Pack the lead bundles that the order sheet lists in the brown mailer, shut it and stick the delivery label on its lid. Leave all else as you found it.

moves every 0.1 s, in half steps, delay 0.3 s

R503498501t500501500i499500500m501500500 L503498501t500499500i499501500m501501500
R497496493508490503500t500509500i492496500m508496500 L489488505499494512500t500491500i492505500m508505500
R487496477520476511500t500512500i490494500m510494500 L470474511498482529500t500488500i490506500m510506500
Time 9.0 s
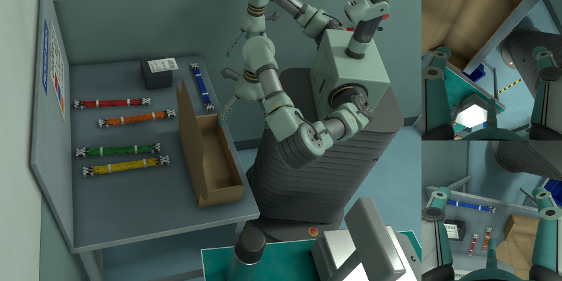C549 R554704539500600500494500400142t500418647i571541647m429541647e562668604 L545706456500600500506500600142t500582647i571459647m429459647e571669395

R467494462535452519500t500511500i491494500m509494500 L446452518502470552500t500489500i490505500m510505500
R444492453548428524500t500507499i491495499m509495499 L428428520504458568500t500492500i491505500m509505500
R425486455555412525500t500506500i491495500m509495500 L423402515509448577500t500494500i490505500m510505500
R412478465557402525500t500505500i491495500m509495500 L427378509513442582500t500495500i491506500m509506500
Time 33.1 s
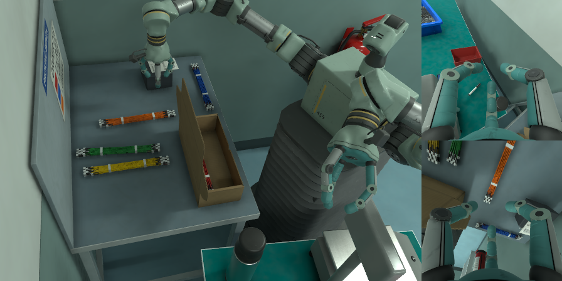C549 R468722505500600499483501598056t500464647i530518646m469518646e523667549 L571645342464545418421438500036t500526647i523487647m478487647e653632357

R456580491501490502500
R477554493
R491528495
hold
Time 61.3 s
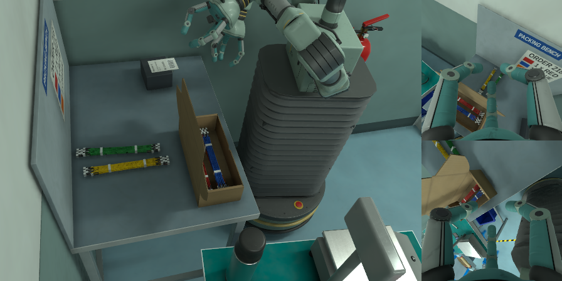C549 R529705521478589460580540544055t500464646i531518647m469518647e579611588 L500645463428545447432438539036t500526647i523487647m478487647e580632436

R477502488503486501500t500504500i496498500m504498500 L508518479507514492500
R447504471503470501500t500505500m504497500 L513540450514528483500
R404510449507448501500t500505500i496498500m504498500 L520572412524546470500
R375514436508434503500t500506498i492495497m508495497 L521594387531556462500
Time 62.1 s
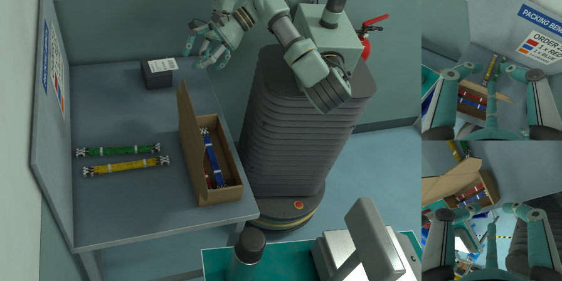C549 R512707511490591459561538570039t500472645i524514645m477513645e557624587 L503660448428565476433445549036t500526647i523487647m478487647e587652415

R415516472503456503500e426620437 L523588395533562461500
R440518479503466501500e450598442 L518586400532558464500
R465516485503478501500e468570458 L515572416527550472500
R484508494501488502500e482542475 L514550443520536480500
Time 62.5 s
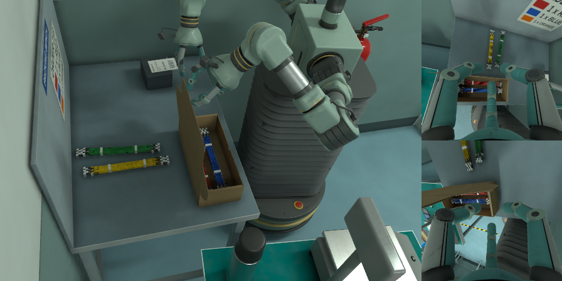C549 R495709505502592461537535586043t500470646i526515646m474514647e540644580 L506674432442581510439449561036t500526647i523487647m478487647e595667406

L511528466512522488500
hold
hold
hold
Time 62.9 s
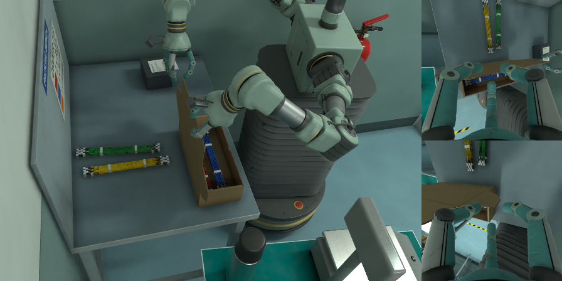C549 R490711503505593463528534590043t500470646i526515646m474514647e537651576 L509685421458585532447448567036t500526647i523487647m478487647e595670405

hold
hold
hold
hold
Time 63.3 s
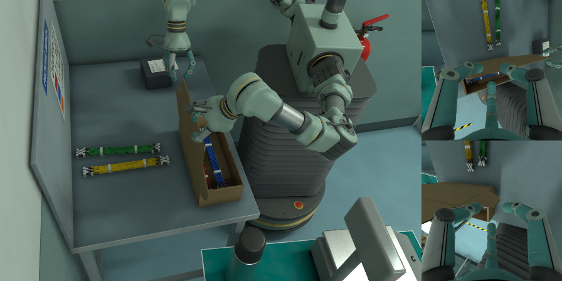C549 R490711503505593463528535590043t500470646i526515646m474514647e537651576 L509685420459585534448448567036t500526647i523487647m478487647e594670405

hold
R504496505
hold
R504498505
R504498505
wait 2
L503510507t500497500i498501500m502501500
L502524514t500494500i496502500m504502500
L502540519t500494500i496503500m504503500
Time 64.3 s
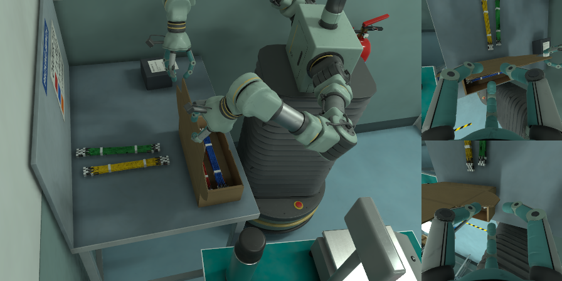C549 R490711503505593463528535590043t500470646i526515646m474514647e537651576 L509685420459585534448448567036t500526647i523487647m478487647e594670405

L500548524t500494500i496503500m504503500
L499546522t500494500i496503500m504503500
L500540520t500494500i496502500m504502500
L502526514t500494500i495502500m505502500
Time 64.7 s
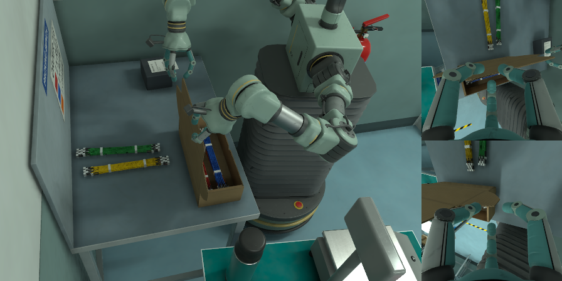C549 R490711503505593463528535590043t500470646i526515646m474514647e537651576 L509690422459585534448448568026t500520647i519489647m481489647e595673404

L503516512t500494500i495502500m505502500
L503508507t500494500i495503500m505503500
L502504505t500494500i495503500m502502500
L503502503t500494499i495503500m499500500
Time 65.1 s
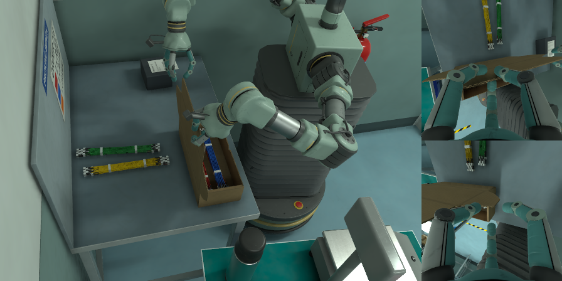C549 R490711503505593463528535590043t500470646i526515646m474514647e537651576 L508696425459585534448448568014t500512647i514492647m486492647e596676403

L503500503i495503500
Lt500497499i495503500
L503502503498500501500t500493496i494504496m508504496
L511502504496500511500t500483490i482511486m521512487
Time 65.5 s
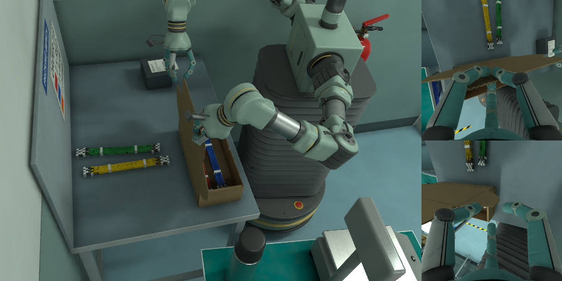C549 R490711503505593463528535590043t500470646i526515646m474514647e537651576 L509697425459585534448448567006t500507648i509495647m487492647e597677403

L523504507495500522500t500475483i472516475m530517477
L536506508490500537500t500473481i471518472m532518474
L548508509487500550500
L553512511485500559500
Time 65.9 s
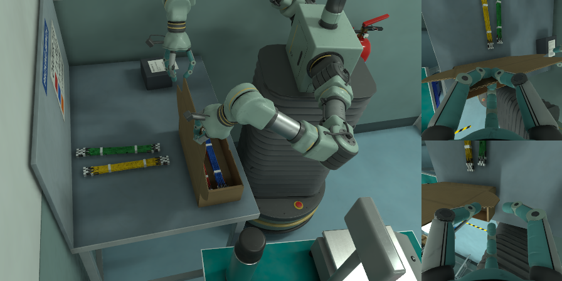C549 R490711503505593463528535590043t500470646i526515646m474514647e537651576 L509697425457584533449447568000t500505646i504496646m489493646e599679402

L556516512483500565500m530517475
L554520513483500565500
L551524512483500565500
L549528511484500566500m531517475e626590518
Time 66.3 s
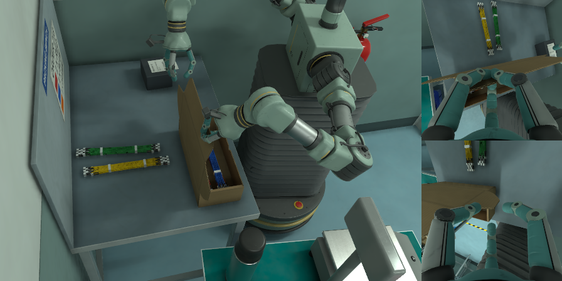C549 R490711503505593462528535589043t500470646i526515646m474514647e537651576 L516698427438573528463441572000t500505646i503496645m489494645e616690398

L547534512484502566500e624596527
L547542512484502566500e620600538
L544548511484502562500e610598545
L537554510488500551500
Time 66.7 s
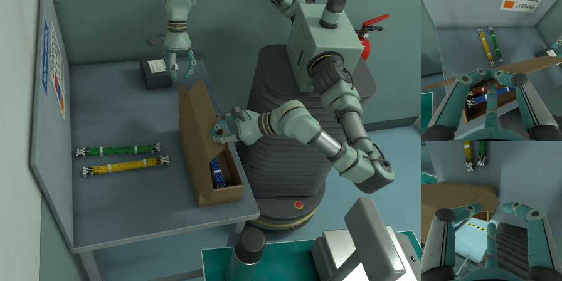C549 R490711503505593463528535590043t500470646i526515646m474514647e537652576 L523701429416550522484438577000t500505646i504496645m490495645e636703399

L527556507491500539500
L518550505495500524500
L511542504
L505528502
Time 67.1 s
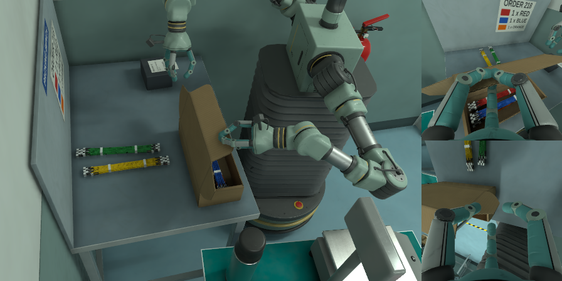C549 R490711503505593463528535590043t500470646i526515646m474514647e536652576 L529707430405523520503443582000t500505646i504497645m491495645e651717406

hold
L501512502499500498500
hold
Lm529517474
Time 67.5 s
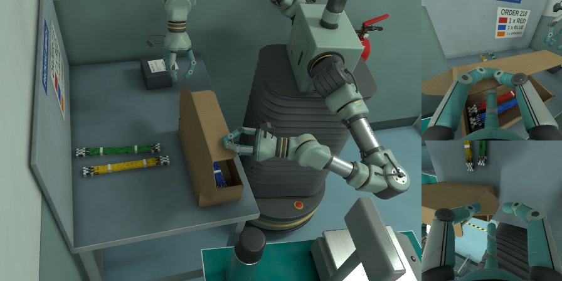C549 R490711503505593463528535590043t500470646i526515646m474514647e536652576 L530712431403514519508444583000t500505646i506498645m491495646e655720408

hold
L501508502t500480487i476513481m523514482
L503516503503500492500t500493496i491505495m508505495
L505526506503500488500t500501500i501500500m499500500
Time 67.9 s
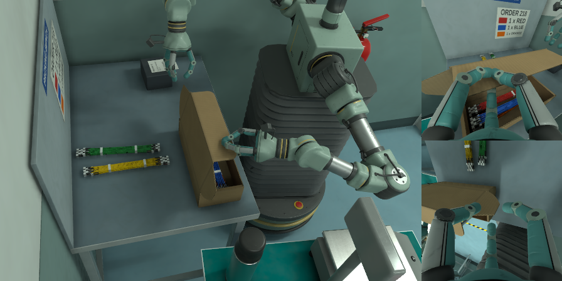C549 R490711503505593463528535590043t500470646i526515646m474514647e536652576 L530712431403514519509445583000t500505646i506498645m491495646e655721409

L501534508504500480500t500502500i502499500m498499500
L500534509505500478500t500502500i502497500m497499500
L496528511506500473500t500502499i501496500m497498500
L496520511507500471500t500514499i508491500m489494500
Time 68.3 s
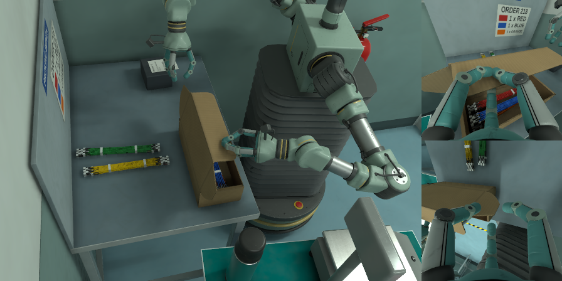C549 R490711503505593463528535590043t500470646i526515646m474514647e536652576 L531715431403517519506444582004t500509647i509499646m489493646e655720409

L499508512509500465500t500520498i516485499m480489499
L502494510509500461500t500519500i514482499m485492500
L501464506511500456500t500509501i510480500m494497501e442444469
L495436502512500449500i505482501m501501501e413432463
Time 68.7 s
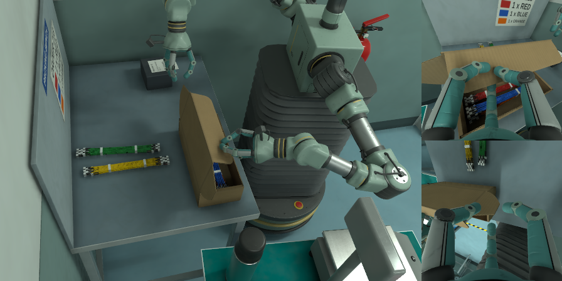C549 R490711503505593463528535590043t500470646i526515646m474514647e536652576 L531718432407530520498441580029t500521646i522498645m479488646e653716406

L476412500515500445500
L462400498515500445500i499489501
L478406490513500455500i497493501
L510418478509500467500i496496501
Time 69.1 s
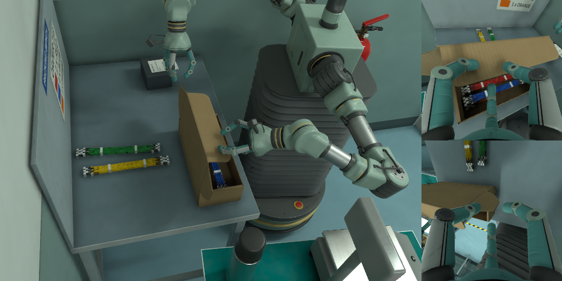C549 R490711503505593463528535590043t500470646i526515646m474514647e537652576 L530712432417551523483438577049t500531647i532482645m473485647e642706401

L542426457506500475500i495500501
L558430434506500475500i496507501
L541440407506500464500i497509501
L516456385508500450500i498507500
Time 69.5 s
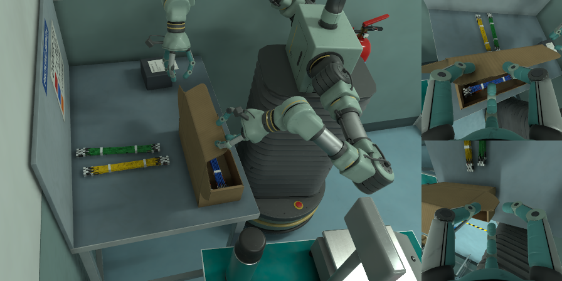C549 R490711503505593463528535590043t500470646i526515646m474514647e537651576 L529699429430566526469439573050t500530647i529475646m474485647e629697398

L482492377509500448500i499504500
L457528377510498449500
L444558391508498450500
L443572403507498448500e375444524
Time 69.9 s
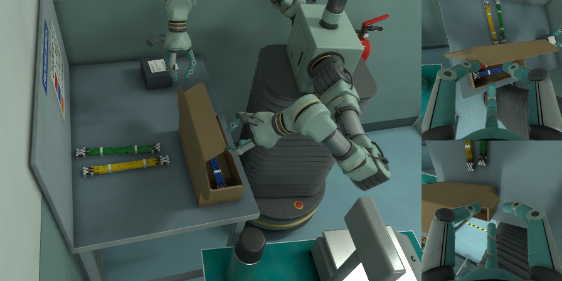C549 R490711503505593463528535590043t500470646i526515646m474514647e537651576 L533692412446579529457444571045t500530647i526484647m474485647e619690398

L445574422506498449500e364440533
L449566440505498452500
L457554458502498462500
L469536475500498471500
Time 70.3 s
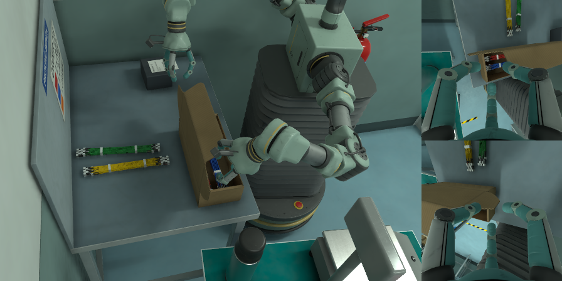C549 R490711503505593463528535590043t500470646i526515646m474514647e537651576 L525702396469589534443454568044t500530647i526485647m474485647e601682401

L483522486499498483500
L493508494
hold
hold
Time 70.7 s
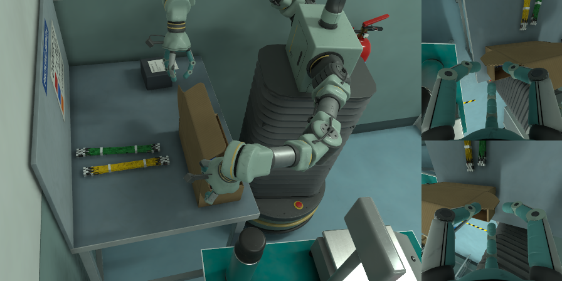C549 R490711503505593463528535590043t500470646i526515646m474514647e537651576 L519710390486592536435464566044t500530647i526485647m474485647e584676407

hold
L502498504
hold
R503500501t500504500i496498500m504498500 L502502505t500494500i495503500m505503500
R504508498499500498500 L499508507501500497500
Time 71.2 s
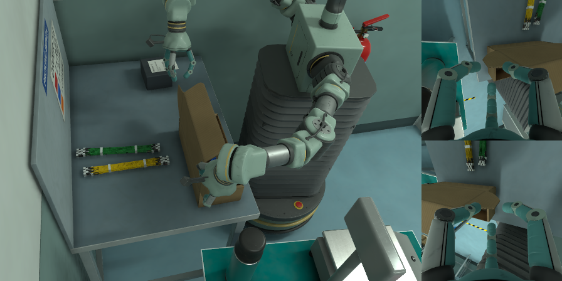C549 R490711503505593463528535590043t500470646i526515646m474514647e537651576 L519711390487593535434465566044t500530647i526485647m474485647e583675408

R504518494501500497500t500504500i496498500m504498500e489530485 L499518512t500494500i495503500m505503500
R506530489t500504500i496498500m504498500e484538485 L497530517t500494500i495503500m505503500
R506540484t500504500i496498500m504498500e484540485 L496540521t500494500i495503500m505503500
R506544484t500504500i496497500m504498500e488536483 L498544521t500494500i495503500m505503500
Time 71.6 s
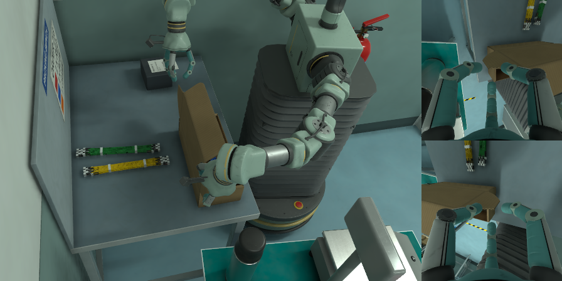C549 R490712503505593462528535590037t500474646i523513647m477513647e536652576 L518712390487593536434465566035t500525647i522487647m478487647e582676408

R509542485t500504500i496497500m504498500 L500540520t500494500i495503500m505503500
R508534490t500504500i496497500m504497500 L501532517t500494500i495503500m505503500
R507524492t500504500i496498500m504497500 L500522515t500494500i495503500m505503500
R505514498t500504500i495498500m505497500 L503514512t500494499i494503499m506503499
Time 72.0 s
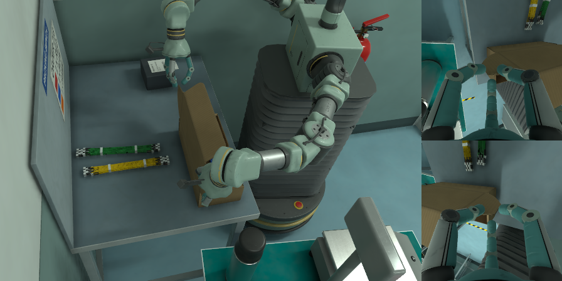C549 R490718500506593463528534590027t500479646i519511647m482511647e534657575 L517718392488593536433466566021t500518647i517490647m483491647e584681406

R504508500t500504500i495498500m505498500 Lt500494499i494503499m506503499
R506500504t500504500i495497500m505498500 L506500504t500495500i495503500m505503500
R509498505499504498500t500504500i495497500m505497500 L509496505501494497500t500501500i496503500m500500499
R513496505497516493500t500504500i495497500m505497500 L514498507504484494500t500496498i495503497m506503497
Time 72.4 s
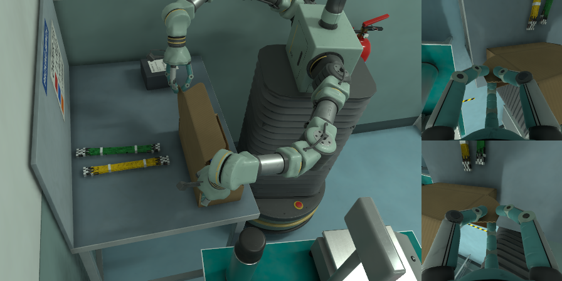C549 R491722498506593463528534590015t500484646i514508647m487507647e534658574 L517722394488593536433466566007t500510647i510494647m489494647e586683405

R522498505496530486500t500504500i495497499m505497499 L520498511508470488500t500491494i489506492m512507492
R529498507495546478500t500505500i494497499m501499499 L527500512514454483500t500487493i485508489m517510489
R537500505494556472500t500503498i493497496m507495496 L533498516517444479500
R539500504495562469500t500507496i487494492m513491492 L535498519520438476500
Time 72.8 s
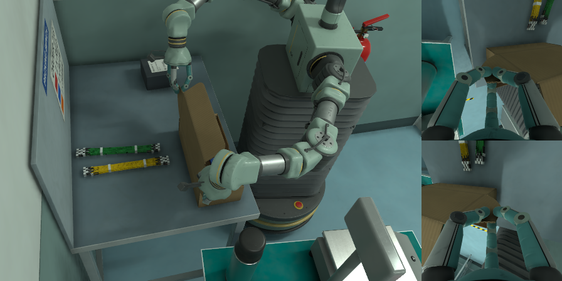C549 R492722499506592462533534588006t500488647i510505648m491506648e534657576 L518722395488592536430466563002t500509646i507497647m490494647e588684404

R539500500494562468500t500506496i486495492m514490491 L534498522521436473500
R540500495495564465500t500507496i485497492m514490491 L530500528521436473500m515511490
R540500491494564463500t500508495i483497490m515489489 L529500531522436470500
R541500488494564463500t500509495i481497489m516487488e508484499 L527500532522438470500
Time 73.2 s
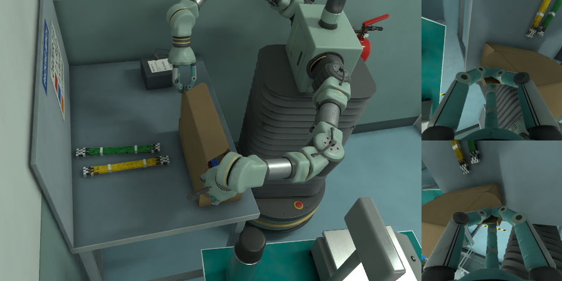C549 R497723499507590458561529573001t500491646i508501646m493506647e534654581 L522723396487590541411471536000t500507645i507498645m492494646e593686402

R539500485494562463500 L524500533524438470500
R536500482495562460500i481499490 L523500536523438468500
R534500478495560460500t500509495m516487488 L520500539523438468500m516512489
R533502476494560459500i481500490 L518502540523438468500
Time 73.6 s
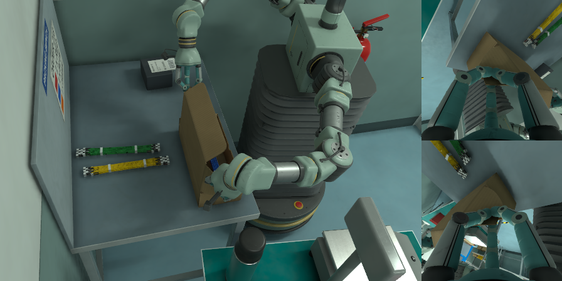C549 R502723498509588452587516546001t500492645i509500646m493506647e536651583 L526723400486588546401484500001t500507645i507499645m491493647e599689400

R532504474495560460500i481501490m516485487 L516504541525440467500m517512488
R533506472493562461500i481502491 L515506544523438468500
R538512472493560470500m517484486 L518514545521442478500
R545524478489552490500i484495491m519487487 L529526544515450495500
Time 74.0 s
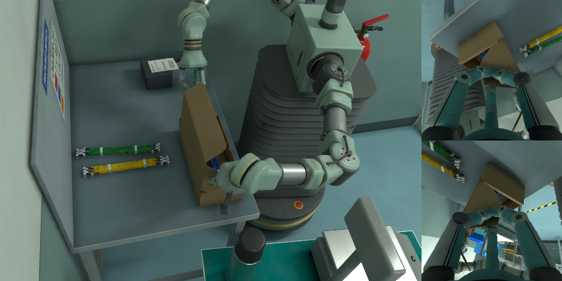C549 R507724494510584447599497515002t500492645i508500645m491507648e537649582 L529724406483585551406502466002t500507646i507499645m490493648e604691399

R552538488485538511500 L538540540510462517500
R554552498483522534500 L545552532502478539500
R553560505482510548500 L546560525494490551500
R545562506484502551500 L540562519491496552500
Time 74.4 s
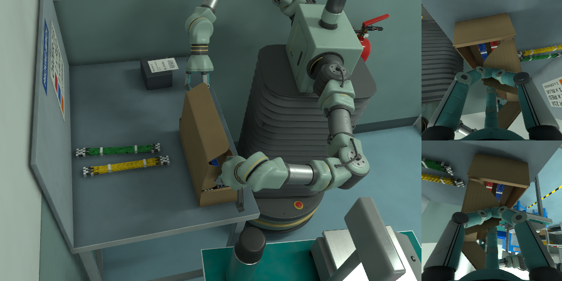C549 R513726490503581442597485484002t500493644i507501645m490508649e541643579 L532726412475581553421515440002t500507645i506498645m488492648e616693398

R535556509486500548500e520500438 L531556515491500548500
R523542507489498538500e509510452 L520542511493500538500e570512514
R514528507492498526500e499514470 L512528508494502527500
Re497512484
